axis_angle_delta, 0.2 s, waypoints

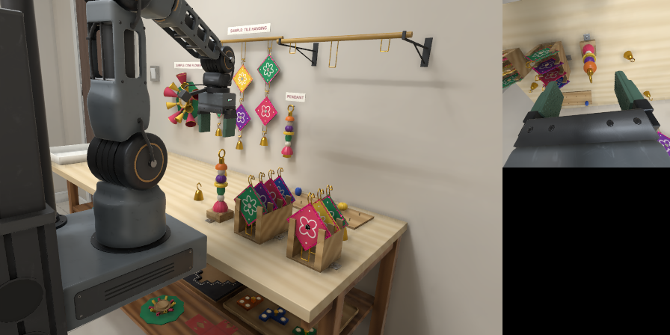R 361 89 277, 1 1 -100, -8 100 1, 85. Base. Camera -228 -604 410, 71 66 -25, 69 -72 5

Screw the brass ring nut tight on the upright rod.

position: -2.8 -0.8 1.5; rotation: -0.89 -0.09 -0.45 0.2; gripper: 9.4
base: 0.0 0.0 0.0
